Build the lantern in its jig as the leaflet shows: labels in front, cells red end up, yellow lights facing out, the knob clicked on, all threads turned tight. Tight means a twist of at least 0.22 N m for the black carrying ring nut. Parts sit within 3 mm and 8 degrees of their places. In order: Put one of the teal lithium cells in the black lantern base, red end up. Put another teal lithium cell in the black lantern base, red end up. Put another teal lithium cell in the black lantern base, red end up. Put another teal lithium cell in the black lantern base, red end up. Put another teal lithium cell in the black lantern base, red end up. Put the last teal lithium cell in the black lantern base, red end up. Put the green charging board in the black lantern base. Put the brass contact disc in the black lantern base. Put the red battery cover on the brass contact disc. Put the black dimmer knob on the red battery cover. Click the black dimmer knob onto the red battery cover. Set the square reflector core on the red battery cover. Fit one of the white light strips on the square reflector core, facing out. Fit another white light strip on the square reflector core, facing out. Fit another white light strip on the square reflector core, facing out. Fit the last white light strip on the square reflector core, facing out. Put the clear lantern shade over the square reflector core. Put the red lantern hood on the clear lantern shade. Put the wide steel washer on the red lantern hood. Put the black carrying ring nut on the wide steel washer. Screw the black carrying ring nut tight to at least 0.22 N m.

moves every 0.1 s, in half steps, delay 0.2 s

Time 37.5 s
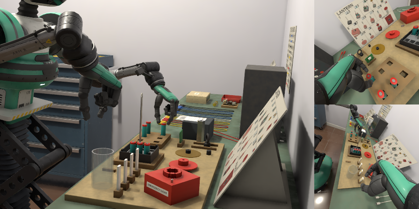C511 R466553479488599510567501575013t515527624i515567626m507543574r490540566l478539559e382533466 L509589622490598482413500549015t515474624i515433625m506456575r490460566l479461560e431558699

hold
L500498500
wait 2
Lt500497500i500501500
Lt500494500i500504500
hold
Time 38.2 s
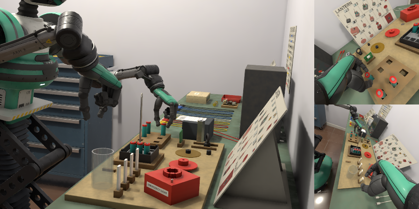C511 R466553479488599510567501575013t515527624i515567626m507543574r490540566l478539559e382533466 L509592622490598482413500549015t515474624i515433625m506456575r490460566l479461560e430559699

Lt500495500i500504500
Lt500496500i501504500
Lt500496500
Lt500499500i500501500
Lt500495498i500504498m500500498r500500499l500500499
Lt501491497i501509497m500500497r500500497l500500497
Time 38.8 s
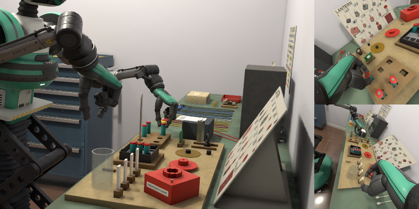C511 R466553479488599510567501575013t515527624i515567626m507543574r490540566l478539559e382533466 L509592622490598482413500549006t515467625i516437626m506456575r490460566l479461560e430559699

Lt501489497i502511497m500500497
L500496500t501490497m500500497r500500497l501500497
L500478500m500500497r500500497l501499498
L500460500t501490497m500500497l501499498
L497446499i501510497m500500497r500500497l500500498
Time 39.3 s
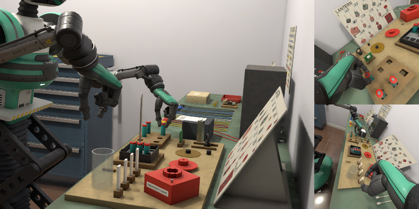C511 R466553479488599510567501575013t515527624i515567626m507543574r490540566l478539559e382533466 L509591622490598482413500549004t515466624i516439625m506456571r490460563l479461556e430559699

L496444493
L491446480m500500497r500499497l500500498
L487454460
L475468430m500500497r500499498l500499498
L467482405
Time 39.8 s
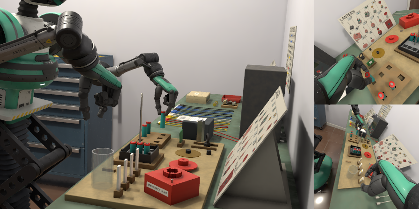C511 R466553479488599510567501575013t515527624i515567626m507543574r490540566l478539559e382533466 L507579620490598482413500548004t515466624i516439625m507456566r490459559l479460553e434556699

L463490392m500500497r500499498
L462490390
L460490391
L460490391m500499500r499499499l500499499
L463492392
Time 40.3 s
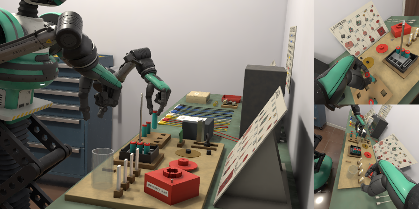C511 R467553479488599510567501575013t515527624i515567626m507543574r490540566l478539559e382533466 L500575596490598482412500548004t515466624i516439625m507456563r490458556l478459552e444563686

L464494394
R500500500 L464508400
L468526416
L481542447
L491548478
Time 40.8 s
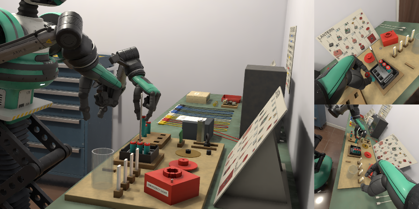C511 R467553479488599510567501575013t515527624i515567626m507543574r490540566l478539559e382533466 L491575569490598483412500548005t515466624i516439625m507455563r490457556l478458551e453568664

L497534497498500501500
hold
hold
hold
hold
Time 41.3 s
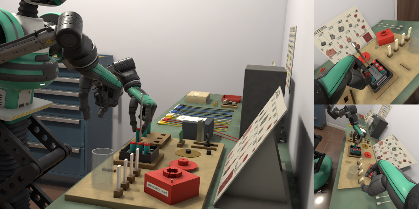C511 R467553479488599510567501575013t515527624i515567626m507543574r490540566l478539559e382533466 L489583564490598482412500548005t515466624i516439625m507455563r490457556l478458551e451571660

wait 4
L503498501
hold
hold
hold
L496500501499500496500
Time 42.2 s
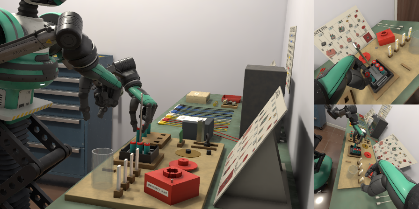C511 R467553479488599510567501575013t515527624i515567626m507543574r490540566l478539559e382533466 L489582565490598482412500548005t515466624i516439625m507455563r490457556l478458551e451571660

L496504499
L496508499499500496500
L498512501
L498518501
L498526501
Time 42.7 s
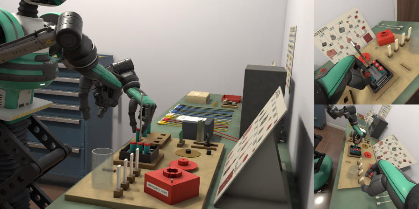C511 R466553479488599510567501575013t515527624i515567626m507543574r490540566l478539559e382533466 L489583564492598481412502548005t515466624i516439625m507455563r490457556l478458551e450572661

L500530500
L500528500
L500516500e498498507
hold
hold
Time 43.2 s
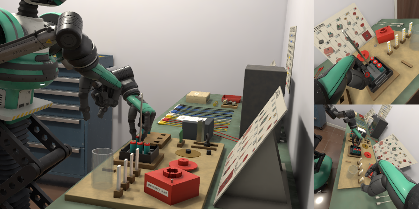C511 R467553479488599510567501575013t515527624i515567626m507543574r490540566l478539559e382533466 L489590564492598481412502548005t515466624i516439625m507455563r490457556l478458551e447573662

L498500501
hold
Lt502490497
Lt502492498i501507498
L500498500t500497499i500503499
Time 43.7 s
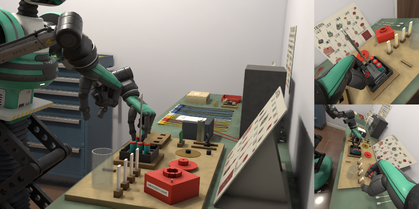C511 R467553479488599510567501575013t515527624i515567626m507543574r490540566l478539559e382533466 L489590565492598481412502548005t515466624i516439625m507455563r490457556l478458551e448573663

Lt499500500i500499500
L500496500t499501500i500499500
L500492500t500502500i500498500
L499474504t500503500i500498500
L501456515500504500500t500506500i500496500m500501502r500501502l500501501
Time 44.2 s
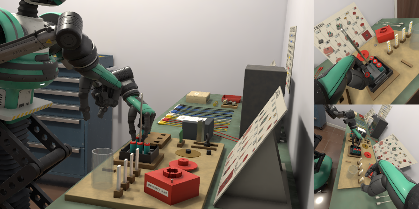C511 R467553479488599510567501575013t515527624i515567626m507543574r490540566l478539559e382533466 L489590565492598481412502548007t515468624i516436625m507455563r490457556l478458551e448573663

L503456549500516500500m500499504r501503503
L507470586501526502500m500502507r500502506l501502505
L509486611501532502500m500502508r500501504l501501503
L508492617501536502500m500502505r500500503l501501506
L508496617503536501500m500500503r500499504
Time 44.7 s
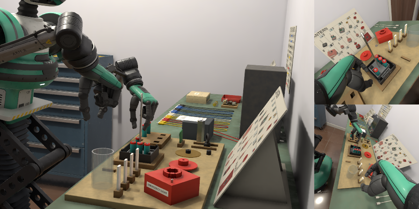C511 R467553479488599511567500575013t515527624i515567626m507543574r490540566l478539559e382533466 L489582576490598483419502558015t515474624i516432625m507456569r490460560l478460554e448569671

L508496615503536501500m499500502l500501504
L508496615501536504500i499500500r500500502l500500502
L509498611501534504500m500499501r500500502
L508514582501524502500m500499501
L504530545500514500500r500500501
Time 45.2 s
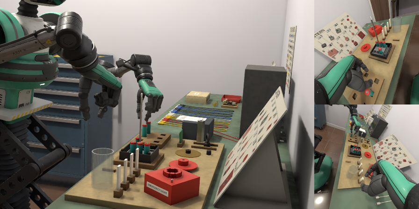C511 R466553479488599511567500575013t515527624i515567626m507543574r490540566l478539559e381533466 L491581605484598488441500581014t515474624i515432625m506457573r490460565l478461559e439556696

L501528516
hold
L501502502
hold
hold
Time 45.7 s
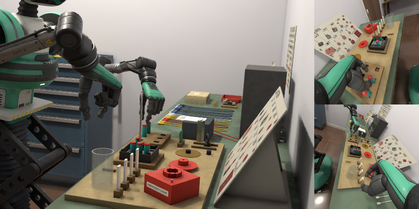C511 R467553479488599510567500575013t515527624i515567626m507543574r490540566l478539559e382533466 L491585613483598489448500586015t515474624i515432625m506456574r490460566l478461560e434550703

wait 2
L500514500
L500528500
L498534501
L500528500
L500518500
hold
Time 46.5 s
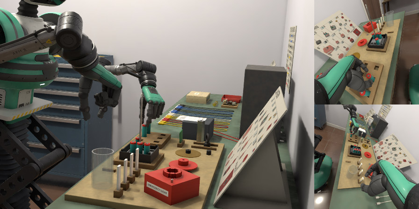C511 R467553479488599510567501575013t515527624i515567626m507543574r490540566l478539559e382533466 L491589614483598489448500586015t515474624i515432625m506456574r490460566l478461560e433552703

hold
hold
Lt500495500i500505500
hold
Lt500495500i501506500
Lt500496500i501506500
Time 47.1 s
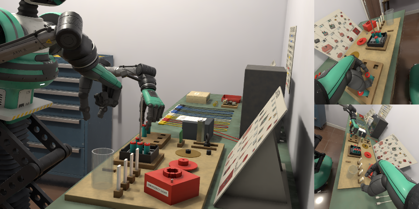C511 R467553479488599510567501575013t515527624i515567626m507543574r490540566l478539559e382533466 L491592613483598489448500586012t515472624i515434626m506456574r490460566l478461560e433552702

Lt500496500i501506500
Lt500499500i500502500
Lt500495498i500505498m500500499r500500499l501500499
Lt501491497i501509497m500500497r500500497l501500497
Lt501488496i502511496
Lm500500497r500500497l501500497
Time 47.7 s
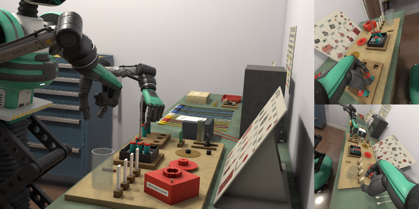C511 R467553479488599510567501575013t515527624i515567626m507543574r490540566l478539559e382533466 L491592613483598489448500586006t515468625i516439626m506456574r490460566l479461559e433552702

L500488500i502511496m500500497r500500497l500500498
L500468500m500500497l500500498
L500452500t501489497m500500497r500500497l500500498
L499444498
L498444488500502500500m500500497r500499497l500499498
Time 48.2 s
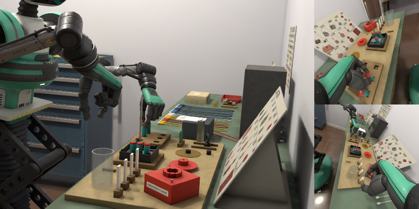C511 R467553479488599510567501575013t515527624i515567626m507543574r490540566l478539559e382533466 L491589613483598489448500586005t515467624i516440625m506456569r490460561l479461555e433552703

L500446473501504502500
L501452445501510502500m500500497r500499498l500499498
L505462417500514500500
L506470395500516500500m500499497r499499499l500499499
L505472387500516500500
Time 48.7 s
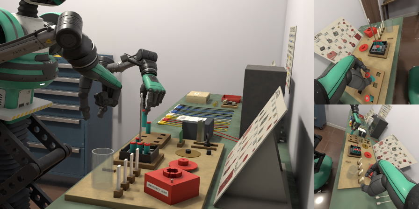C511 R466553479488599510567501575013t515527624i515567626m507543574r490540566l478539559e382533466 L491576608482598490451500587005t515467624i516440625m506456565r490459558l478459552e440552698

L505472387500516500500
L505472387499516498500r500499499
L504478389499516498500
L505486391499516498500
L503514413497512499500
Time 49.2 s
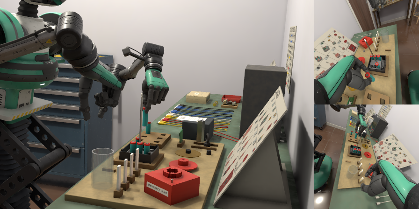C511 R467553479488599510567501575013t515527624i515567626m507543574r490540566l478539559e382533466 L493569581480598493464499593005t515467624i516440625m506455562r490458556l478459551e458557674

L502552447497506499500
L500576481
L499572498
L501548502
L500524500
